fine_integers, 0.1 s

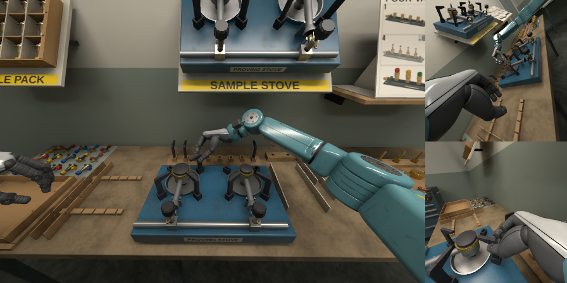R 603 48 121, -50 53 -69, 72 69 2, 4, tips 16 36 124, 21 55 125, 4 55 125. L 409 385 182, 17 -20 -97, -65 72 -26, 22, tips 15 -28 124, 21 -65 125, 5 -65 125. Base. Head 0 33. Camera 211 0 439, 84 0 -54, 0 -100 0
60274,4819,12087,-9180,-21831,-4154,393,1559,3618,12442,2079,5484,12538,425,5539,12456,40865,38525,18202,-10855,28286,-3777,2166,1494,-2840,12431,2149,-6531,12521,474,-6480,12475,0,0,0,3,5708

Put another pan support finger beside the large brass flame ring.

60276,4818,12184,-9187,-21834,-4138,153,1560,3666,12440,2083,5484,12537,425,5539,12456,40900,38534,18181,-10856,28286,-3777,2195,1505,-2807,12420,2146,-6538,12520,477,-6488,12472,0,-10,1,-18,5722
